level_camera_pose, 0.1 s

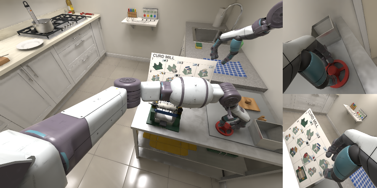R 409 323 537, 0 100 -1, -42 1 91, 34, tips 21 31 153, 34 85 154, 9 85 154. L 496 607 304, 0 100 0, -99 0 13, 38, tips 21 -29 153, 33 -87 154, 9 -88 154. Base. Camera 1546, 0 75 66, 100 0 0
R602581384500600499458501591034t500500500i500500500m500500500 L624652326500600500401500513038t500500500i500500500m500500500 B500500500

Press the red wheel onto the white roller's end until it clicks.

Rm500501500 L624656326500600500401501513038i500500501
